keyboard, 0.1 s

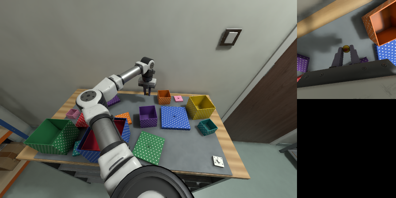R -9 496 573, -1 100 -1, 97 1 -24, 21. Base. Camera 587, 0 69 72, 100 0 0

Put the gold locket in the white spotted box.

> d21 r6 w1 e1 x21
